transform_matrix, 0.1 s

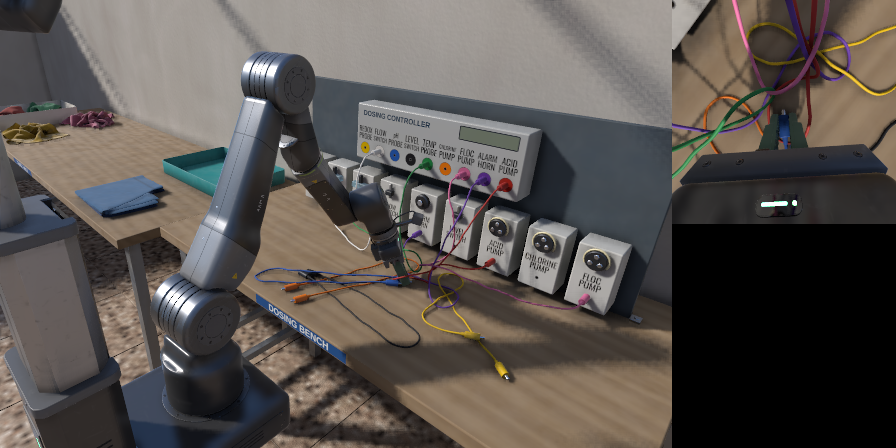R 569 -93 15, 28 -32 -91, -75 -66 0, 13. Base. Camera -241 -637 615, 65 63 -43, 70 -71 1
matrix: 0.600 -0.751 0.277 0.569 -0.680 -0.661 -0.317 -0.093 0.422 0.002 -0.907 0.015; gripper: 0.013
base: 0.000 0.000 0.000

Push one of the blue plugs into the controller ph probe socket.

matrix: 0.600 -0.751 0.275 0.570 -0.681 -0.660 -0.317 -0.093 0.420 0.004 -0.908 0.014; gripper: 0.000
